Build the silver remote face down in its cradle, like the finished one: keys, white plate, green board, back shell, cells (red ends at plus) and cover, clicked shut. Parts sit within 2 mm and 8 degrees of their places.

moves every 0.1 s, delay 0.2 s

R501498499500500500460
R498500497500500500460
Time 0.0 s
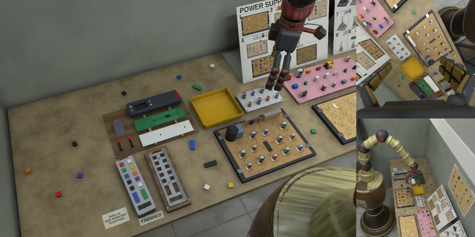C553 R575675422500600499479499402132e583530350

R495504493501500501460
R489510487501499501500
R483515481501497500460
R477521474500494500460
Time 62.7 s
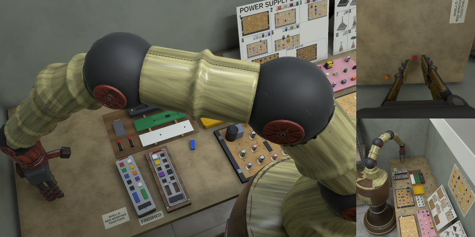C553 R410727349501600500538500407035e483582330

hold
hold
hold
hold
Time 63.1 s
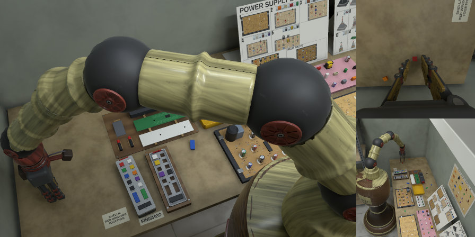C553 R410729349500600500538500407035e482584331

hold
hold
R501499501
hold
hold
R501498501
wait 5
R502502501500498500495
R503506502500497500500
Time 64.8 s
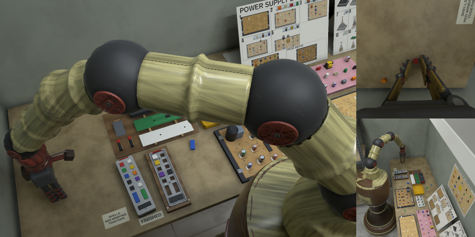C553 R411733350500600500541500409030e482586331

hold
R501499500
R501498500500500500482
hold
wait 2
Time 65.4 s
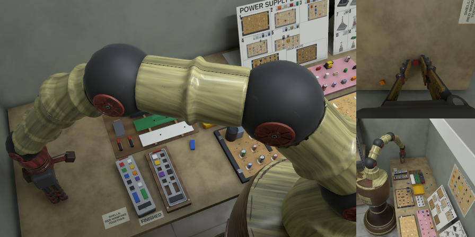C553 R411734350500600500541500409030e481588332

hold
hold
hold
hold
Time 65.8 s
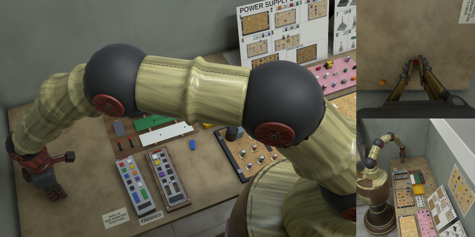C553 R411734350500600500541500409016e481588332

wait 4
R502492501
R502483501
R505471502500498501500
R512463504500494500500
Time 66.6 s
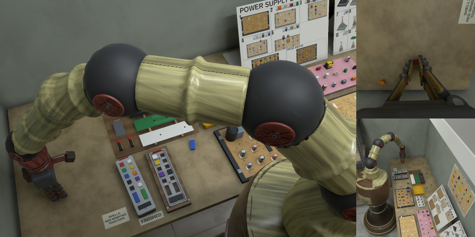C553 R411734350500600500541500409016e481587332

R526462511500486500500
R541467518500478499500
R553480524500471499500
R557491527500467499500
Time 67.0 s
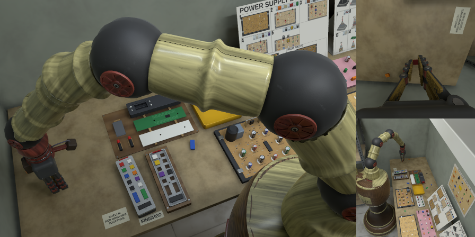C553 R416720353499600500550501413016e487575332

R560499527500466499500
R560500526501466499500
R560499526501466499500
R560499526501466499500
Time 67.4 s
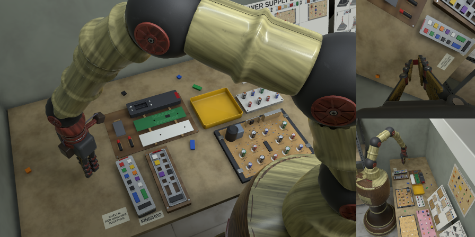C553 R439715363499600499583500444016e500563338

R560499526501465499500
R560500525501466499500
R556501525501469499500
R552505522501473499500
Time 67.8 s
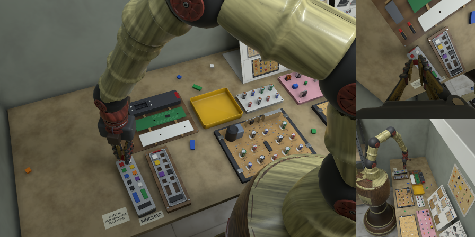C553 R465715374499600499600501492016e512556346

R541514518501480499500
R530522512501487499500
R516525507501493499500
R508523503
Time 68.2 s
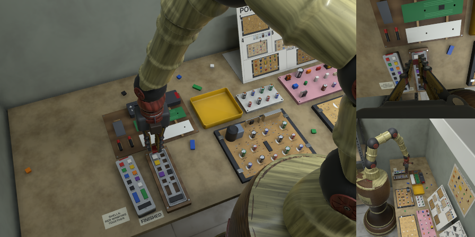C553 R486718383499600499595501531016e521555353

R503517500501499500500
R502510499
hold
hold
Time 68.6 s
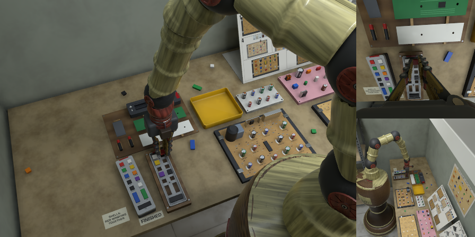C553 R490729385500600499593500537016e520562358

hold
R500499499
hold
R499499498
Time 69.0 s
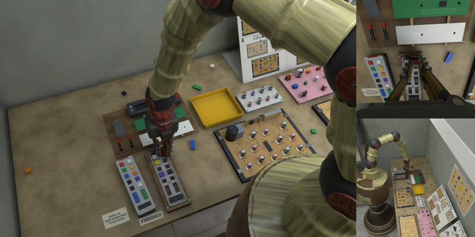C553 R491730385500600500593500537016e520563359

hold
hold
hold
hold
